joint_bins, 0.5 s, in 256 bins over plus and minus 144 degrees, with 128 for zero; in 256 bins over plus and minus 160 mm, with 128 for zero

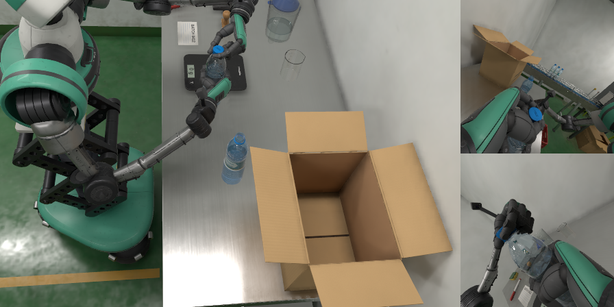R joints 17 18 -17 110 88 -51 32, 456 29 173, -27 96 -5, 96 27 4, 14, tips 16 29 120, 21 61 121, 5 55 119, -12 66 122, -28 72 108. L joints 66 19 -37 73 -63 91 -166, 456 -12 270, -80 -46 -39, -50 87 0, 2, tips 17 -36 122, 18 -57 122, 6 -49 65, -10 -42 56, -22 -42 51. Torso joints 292. Camera 341 -859 1126, 13 51 -85, 99 -9 10

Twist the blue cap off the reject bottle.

133 139 119 128 137 138 128 0 128 128 128 128 129 129 128 128 128 128 126 127 129 128 128 128 128 128 128 128 128 128 0 128 128 128 128 128 128 128 128 128 128 128 128 128 128 128 128
